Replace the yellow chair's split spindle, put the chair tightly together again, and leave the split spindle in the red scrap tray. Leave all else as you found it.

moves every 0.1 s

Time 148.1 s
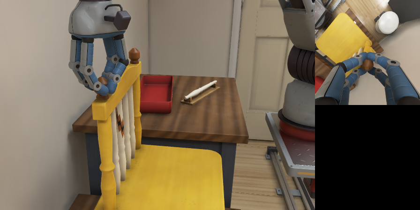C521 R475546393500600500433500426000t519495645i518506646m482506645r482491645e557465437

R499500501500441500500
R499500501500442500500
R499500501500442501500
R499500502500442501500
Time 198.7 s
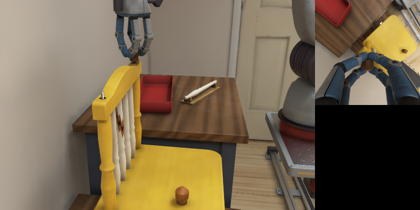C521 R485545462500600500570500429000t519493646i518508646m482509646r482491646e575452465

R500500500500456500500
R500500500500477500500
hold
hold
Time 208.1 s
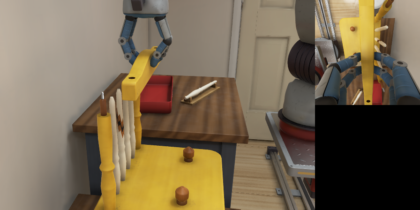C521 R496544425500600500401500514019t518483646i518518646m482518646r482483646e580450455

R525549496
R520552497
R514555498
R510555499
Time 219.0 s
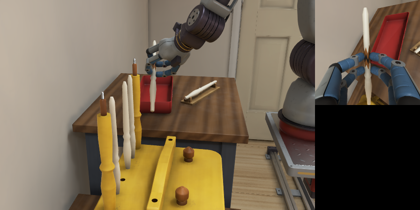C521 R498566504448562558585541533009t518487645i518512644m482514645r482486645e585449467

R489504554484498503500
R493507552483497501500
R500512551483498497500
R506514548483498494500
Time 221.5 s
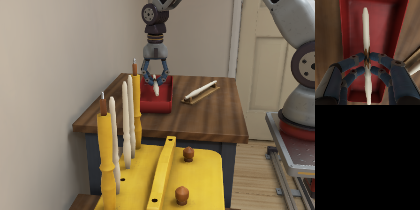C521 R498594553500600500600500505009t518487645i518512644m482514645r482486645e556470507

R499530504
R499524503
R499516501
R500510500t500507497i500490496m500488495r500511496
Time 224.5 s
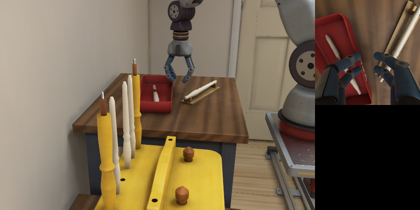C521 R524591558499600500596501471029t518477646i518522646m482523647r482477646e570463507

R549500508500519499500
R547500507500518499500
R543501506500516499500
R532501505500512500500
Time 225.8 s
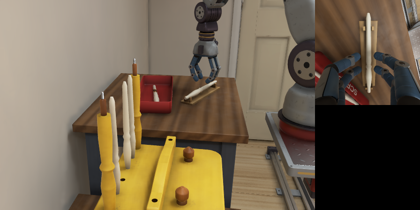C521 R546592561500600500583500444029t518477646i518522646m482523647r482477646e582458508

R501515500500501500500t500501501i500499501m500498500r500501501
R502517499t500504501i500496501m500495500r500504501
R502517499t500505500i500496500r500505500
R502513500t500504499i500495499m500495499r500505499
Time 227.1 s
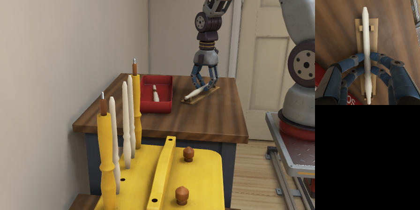C521 R547600561500600500583500444010t518486645i518512645m482514645r482486645e579462513

R500493500
R500488500
R500485500
R500487500
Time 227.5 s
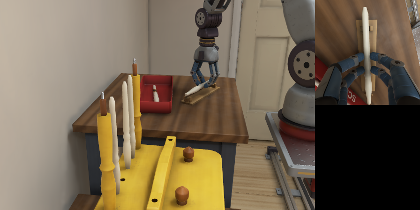C521 R547597561500600500583500444010t518486645i518512645m482514645r482486645e580460511

R500491500
R500496500
R500498500
hold
hold
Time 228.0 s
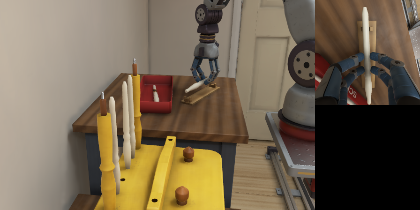C521 R547594561500600500583500444010t518486645i518512645m482514645r482486645e581459509

R498499497501499502500
R496497494502497504500
R489493488504494508500
R483491484506492512500
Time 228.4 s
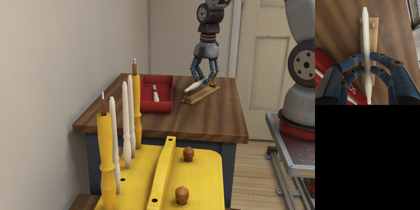C521 R545592559494600502585506447010t518486645i518512645m482514645r482486645e583457506

R475489481508491514500
R469488480509490515500
R466487480510490514500
R467485481512491512500
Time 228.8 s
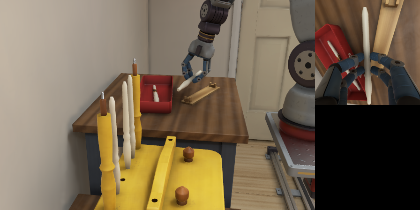C521 R532588551474596513588529461010t518486645i518512645m482514645r482486645e586453497

R468485479515492509500
R470485476517493507500
R468485471517493506500
R466483468517493506500
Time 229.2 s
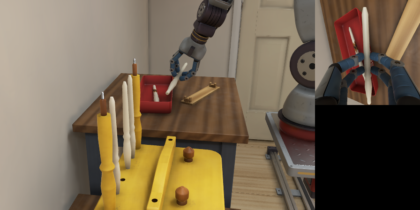C521 R519581542462587530587545480010t518486645i518512645m482514645r482486645e586450486

R464482463517492506500
R465482459517492505500
R473485456517494501500
R484489454517496498500
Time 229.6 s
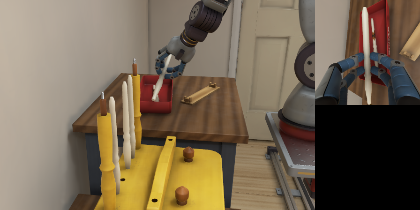C521 R506574526454575546585552501010t518486645i518512645m482514645r482486645e585449476

R490490450518495496500
R492491446518494496500
R494491444517493496500
R497491445517493496500
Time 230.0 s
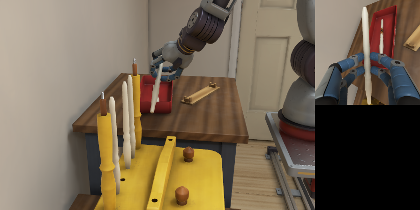C521 R503570507454566560587546518010t518486645i518512645m482514645r482486645e582449466

R500491447518492497500
R501492449518492497500
R502491451517491498500
R501492453517490499500
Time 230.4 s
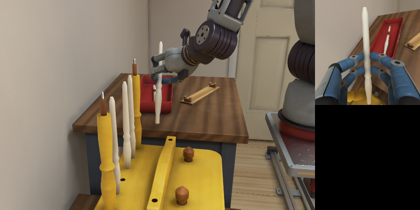C521 R503565483448549570585533540010t518486645i518512645m482514645r482486645e578451455

R501492455516490501500
R500492456516489502500
R499492458515488503500
R497494459515488503500
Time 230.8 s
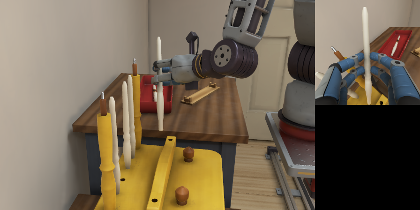C521 R503561465436531570577523560010t518486645i518512645m482514645r482486645e575455442

R495495460514487504500
R494497460513486505500
R493499461512485505500
R492502462512485505500
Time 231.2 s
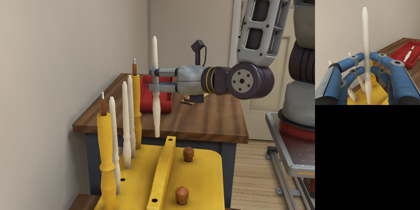C521 R500559448421514560562515577010t518486645i518512645m482514645r482486645e571460430

R490505463510484505500
R489509464509482504500
R488514465507481503500
R488518467506481502500
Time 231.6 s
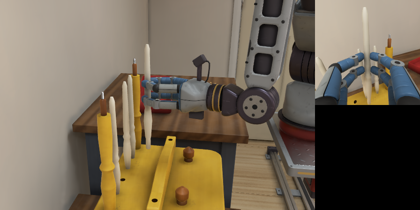C521 R496562434410504543544507590010t518486645i518512645m482514645r482486645e565467419

R487521471505482501500
R486523476504483500500
R484522483502487499500
R483517491501491499500
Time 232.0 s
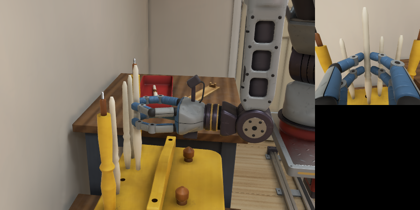C521 R489571421402501519519502598010t518486645i518512645m482514645r482486645e557476414

R481511498501495499500
R480506501
R484503502500499500500
R490501502
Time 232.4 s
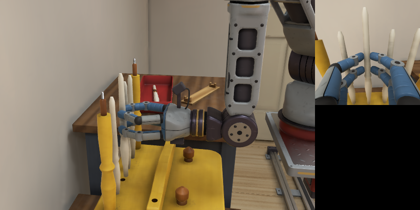C521 R482575420401501515515501599010t518486645i518512645m482514645r482486645e551479416

R496500501
R499500500
hold
hold
R500501500
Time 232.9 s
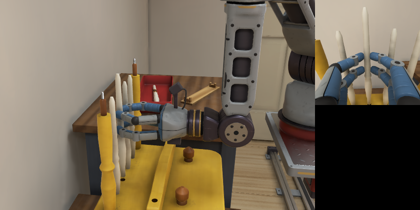C521 R481575421401501514514501599010t518486645i518512645m482514645r482486645e550479417

R500502500
R499504500
R499505501
R499506501
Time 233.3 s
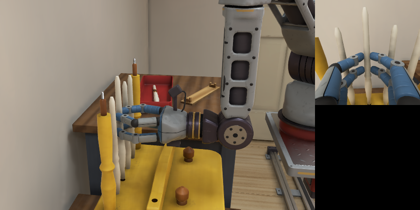C521 R481577421401501514514501599010t518486645i518512645m482514645r482486645e549481416

R500506500
R500505500
R500503500
hold
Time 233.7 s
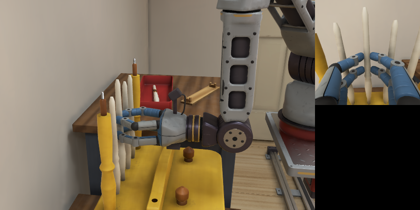C521 R481578421401501514514501599010t518486645i518512645m482514645r482486645e547483415

hold
hold
R500502500
R500505500
R500510500
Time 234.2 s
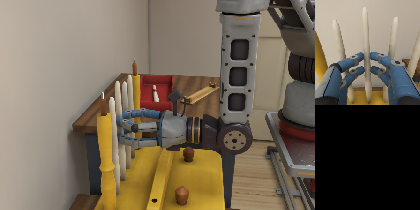C521 R481580421401501514514501599010t518486645i518512645m482514645r482486645e547484415

R500512500
R500510500
R500507500t500508497i500488495m500488495r500513495
R500504500t500503499i500496499m500496499r500505499
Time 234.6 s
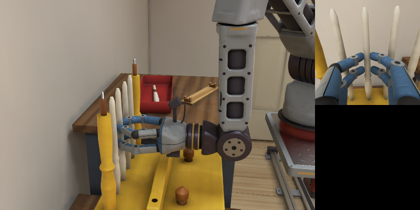C521 R481584421401501514514501599010t518486645i518512645m482514645r482486645e544488413

Rt500499500i500501500m500501500r500499500
R500502500
Rt500499500
Ri500501500m500501500r500499500
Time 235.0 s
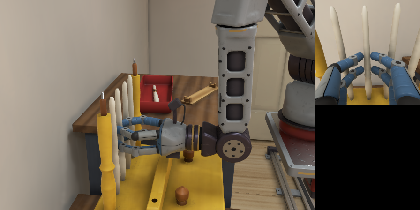C521 R481584421401501514514501599014t518484645i518514646m482516646r482484646e544488413

Rt500497500i500503500m500503500r500497500
Rt500494500i500508500m500506500r500494500
hold
Rt500496501i500505501m500504501r500496501
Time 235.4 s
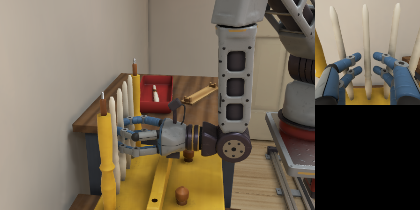C521 R481584421401501514514501599026t518479645i518521646m482521646r482479646e544488413

hold
Ri500501501
hold
hold
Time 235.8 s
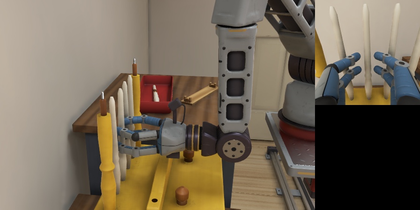C521 R481584421401501514514501599029t518477646i518523647m482523647r482477647e544488413

R506500499
R514500498t500498500i500502500m500502500r500498500
R521500494501499498500t500495500i500505500m500506500r500495500
R523500491503497496500t500494500i500506500m500506500r500494500
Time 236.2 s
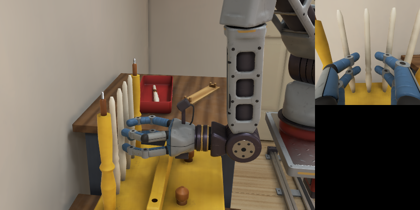C521 R487584419401503513513500599035t518474646i518525647m482526647r482474647e547488410

R518500487506495492500
R509501485509493488500
R504502484510491486500
R503503485510490486500
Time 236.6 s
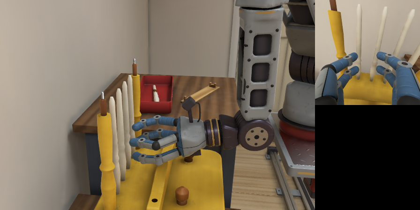C521 R491585413402518504501486599042t518471646i518529647m482529647r482471647e554480411

R504503488510489486500
R504502489510489485500
R503502491510489485500
R503502493510489486500
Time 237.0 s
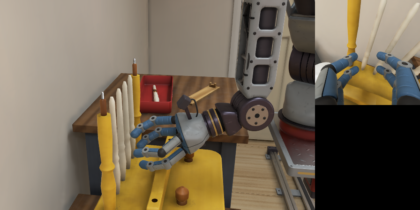C521 R492587409406535495485475596042t518471646i518529647m482529647r482471647e560471420

R503503496509489486500
R504502497509488485500
R504501499509488485500
R504501500508488486500
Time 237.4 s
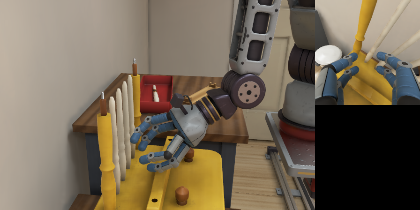C521 R494589407419556486462467586042t518471646i518529647m482529647r482471647e565463430

R504502501508488486500
R504501503508487486500
R505500505508487487500
R505500507508487487500
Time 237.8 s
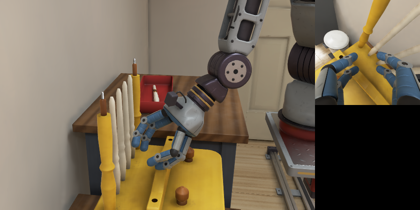C521 R497590408434572480441466573042t518471646i518529647m482529647r482471647e569457440

R505501507508487487500
R505501508508487486500
R505501512509488486500
R505501515510488487500
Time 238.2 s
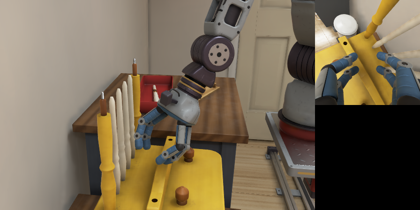C521 R499590413453586480423471557042t518471646i518529647m482529647r482471647e572455446

R505502514509488487500
R505503512508488486500
R505503511508487486500
R505504511508487486500
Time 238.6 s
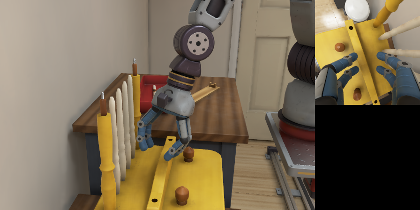C521 R502592418473595484410481539042t518471646i518529647m482529647r482471647e570455449

R504505512509488487500
R503506513510489487500
R502506511510489488500
R502507509509489489500
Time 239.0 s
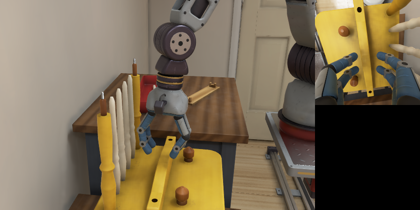C521 R504594423492600494403494521042t518471646i518529647m482529647r482471647e565457448

R501506505507492491500
R501505502505495494500
hold
R500501500501499499500
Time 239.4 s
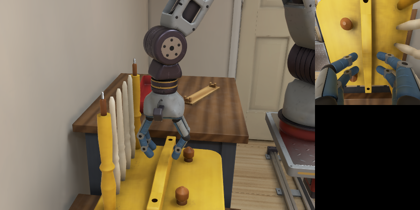C521 R504596424500600500401500515042t518471646i518529647m482529647r482471647e561460446

hold
R500500500
hold
R500503500
R500506500
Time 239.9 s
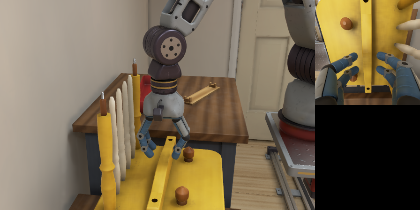C521 R504596424500600500401500515042t518471646i518529647m482529647r482471647e560460446

R501511500
R501515500
R500519500
R500518500t500501500i500498500m500498500r500502500
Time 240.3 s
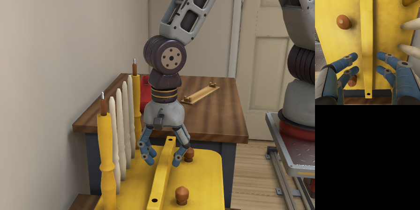C521 R505602424500600500401500515042t518471646i518529647m482529647r482471647e557463445

R500514501t500504500i500494500m500495500r500505500
R500509501m500495500r500505500
R500504500t500504500i500494500m500495500r500505500
Rt500504500i500494500m500495500r500505500
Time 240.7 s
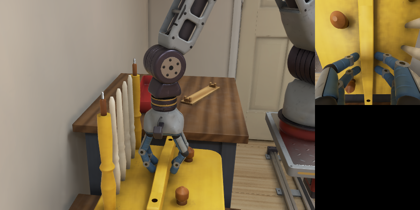C521 R505606424500600500401500515032t518475646i518523647m482524647r482476647e554465444

Rt500504500i500494500m500495500r500505500
Rt500504500i500494500m500495500r500505500
Rt500504501i500499500m500495500r500505500
Rt500504500i500500499m500499499r500501499
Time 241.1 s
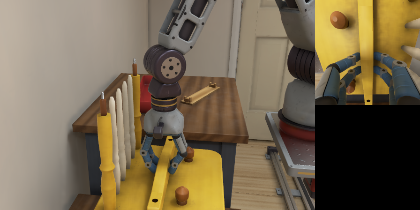C521 R505606424500600500401500515024t518480647i518520647m482520647r482480647e554465443

Rt500504498i500491496m500492497r500508497
R500500500t500514494i500475490m500477491r500522491
R500496500t500523489i500463481m500465482r500534483
R500490500t500526487i500462478m500463479r500538479
R500479500i500463479
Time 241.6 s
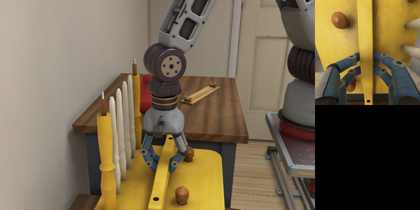C521 R505606424500600500401500515020t518481646i518517646m482517646r482481646e555464444

R500466500
R500455500
R500449500
R499445500
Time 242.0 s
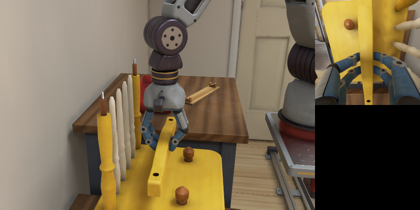C521 R505591424500600500401500515019t518481646i518517646m482517646r482482646e566457448

R499442500
R497441501
R494442501
R490443502
